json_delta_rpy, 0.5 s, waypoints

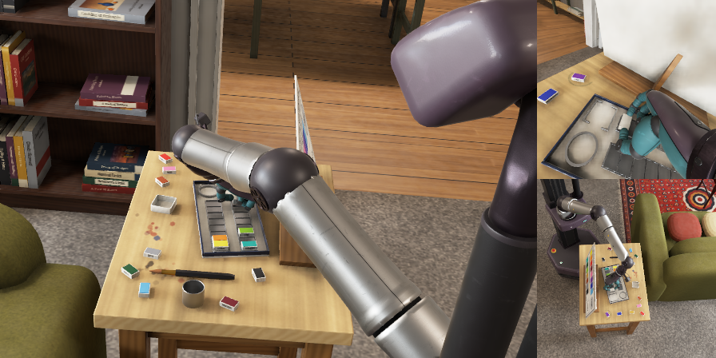R 737 -44 12, 32 -12 -94, -34 -94 0, 15, tips 18 26 107, 17 67 108, 7 45 63, -10 43 56, -22 42 51. Base. Camera -326 554 818, 72 -45 -52, -48 -87 9

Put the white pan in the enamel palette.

{"arm": {"position": {"x": -0.1, "y": -0.1, "z": 0.2}, "grip": 0.21, "thumb": {"thumb_x": 0.0, "thumb_y": -4.3, "thumb_z": -0.1}, "index": {"index_x": 0.0, "index_y": 3.1, "index_z": -0.1}, "middle": {"middle_x": 0.0, "middle_y": -0.2, "middle_z": 0.4}, "ring": {"ring_x": -0.3, "ring_y": -0.5, "ring_z": -0.1}, "little": {"little_x": 0.4, "little_y": 0.0, "little_z": -0.1}}}
